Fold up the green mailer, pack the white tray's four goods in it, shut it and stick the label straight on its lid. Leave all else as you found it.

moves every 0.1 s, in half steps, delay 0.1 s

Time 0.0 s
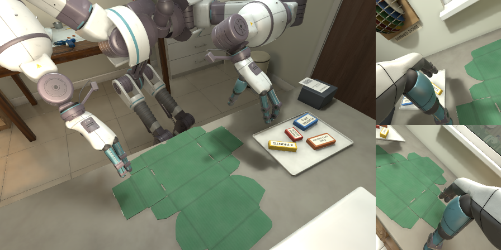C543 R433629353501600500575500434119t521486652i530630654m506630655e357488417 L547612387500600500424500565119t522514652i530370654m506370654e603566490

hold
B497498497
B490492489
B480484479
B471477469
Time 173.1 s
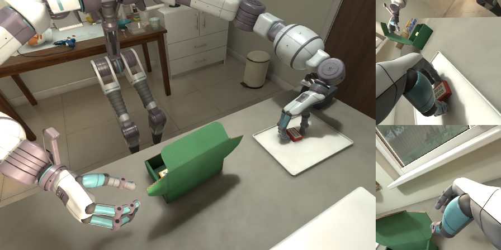C543 R459616314582550529534499406037t521529653i530587654m506586655e307580380 L600652398509595470595501530063t521484653i529401655m505400655e566574509

Lt500493500i501505500m500505500
Lt500494500
Lt500495500i500505500m500505500
Lt500496500i500505500m500505500
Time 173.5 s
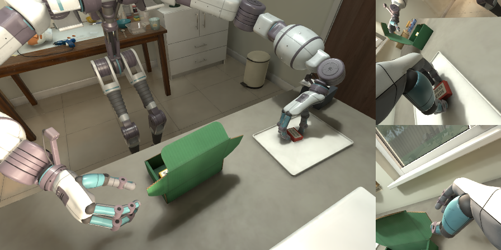C543 R459616314582550529534499406037t521529653i530587654m506586655e307580380 L600652398508595470595501530054t521478654i530403655m505404655e566574509

Lt500496500i500505500m500505500
L504506501500500498500t500496500i501506500m500505500
Lt500496500m500505500
Lt500496500i501506500m500505500
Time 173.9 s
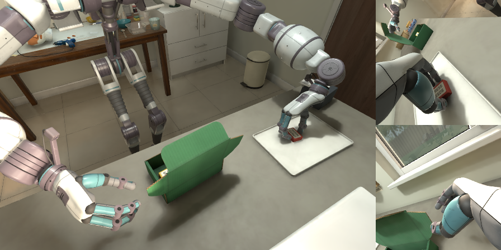C543 R459616314582550529534499406037t521529653i530587654m506586655e307580380 L600652398508595470595501530046t522474654i529405655m505410655e566574509

Lt500496500i500506500m500505500
Lt500500499i500506500m500501500
Li500507499
Li501507499
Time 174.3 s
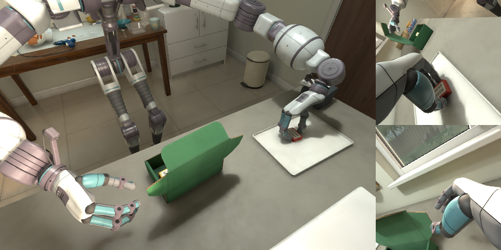C543 R459616314582550529534499406037t521529653i530587654m506586655e307580380 L600652398508595470595501530042t522473653i529409655m505413655e566574509

Lt500501500i501507499
hold
Li500505500
Lt500496500i500501500m500502499
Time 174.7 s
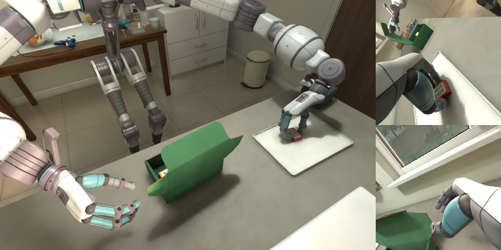C543 R459616314582550529534499406037t521529653i530587654m506586655e307580380 L600652398509595470595501530041t522474653i530413654m505413655e566574509

Lt500490499i500505499m501504499
Lt501484497i500509498m501506498
Lt501484497i500510498
Li500512498m500507498
Lt501485497m500508498
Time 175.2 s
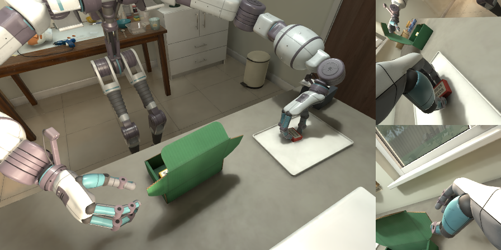C543 R459616314582550529534499406037t521529653i530587654m506586655e307580380 L600652398509595470595501530037t522471653i529414655m506414654e566574509

hold
Lm500507498
hold
L504504501
L504494501
L504476501
L502438500t500487498i500509498m500505499
L496408499500498500500t500490498i500507498e517458524
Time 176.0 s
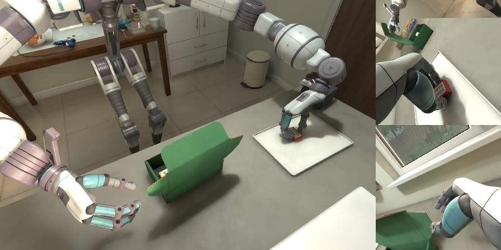C543 R459616313581550529534500406037t521529653i530587654m506586655e307580380 L600650398509595470595500530036t522471653i530414655m506415654e567573509

L478404499500488500500t500488498e521454544
L458422497500478500500t501489498
L440450495500468500500t501488497
L432476493500462502500t501486497i500508498
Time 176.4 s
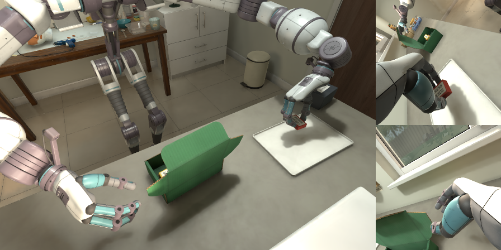C543 R459616314582550529534499406037t521529653i530587654m506586655e307580380 L596632398512595471593500538037t522472653i530414654m505415655e570565518

L426494492500460502500t501484497i500509498m500506498
L426498492498460502500t501484497i500510498e507482549
L424500491498462502500
L426498493498462502500
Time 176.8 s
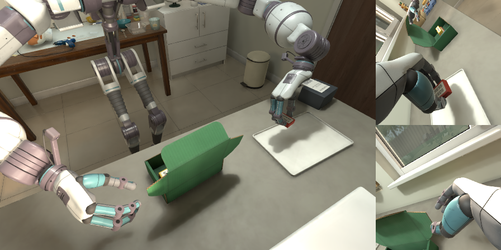C543 R459616314582550529534499406037t521529653i530587654m506586655e307580380 L582629396519595476579499562036t522471653i530414654m505415655e572562529

L424498493498460500500
L424498491500460500500
L424498491500460502500
L426500492500460502500
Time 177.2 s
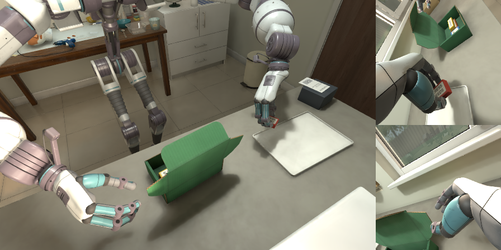C543 R459616314582550529534499406037t521529653i530587654m506586655e307580380 L567629395526595482558499581036t522471653i530414654m505415655e573558533

L426500492498460502500e499500485
L426498490498460500500
L426496490498460500500
L426498490500460500500
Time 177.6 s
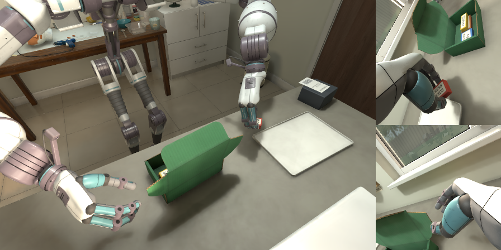C543 R459616314582550529534499406037t521529653i530587654m506586655e307580380 L552629393529595490533500594036t522471653i530414654m505415655e573558530

L428498490500460500500
L427498488500460500500e489524440
L426498483498460500500e485524429
L423500478500460500500e478526415
